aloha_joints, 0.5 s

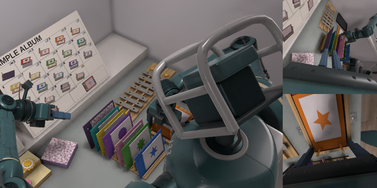R joints 78 58 -100 126 -108 77 -25, 346 -211 29, 1 0 -100, -99 -11 -1, 110. L joints 79 27 -75 59 128 -82 -38, 547 62 183, -25 -75 -61, -82 -16 54, 14. Torso joints 376. Base. Camera -147 456 1037, 48 -53 -70, -74 -67 0
[1.373, 0.472, -1.315, 1.028, 2.238, -1.438, -0.655, 0.12, 1.359, 1.004, -1.752, 2.191, -1.891, 1.341, -0.443, 1.00, 0.376, 0.000, 0.000, 0.000]

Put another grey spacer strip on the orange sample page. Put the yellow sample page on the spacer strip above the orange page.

[1.381, 0.473, -1.329, 1.027, 2.250, -1.434, -0.659, 0.12, 1.454, 1.018, -1.738, 2.217, -1.795, 1.389, -0.452, 1.00, 0.375, 0.000, 0.000, 0.000]
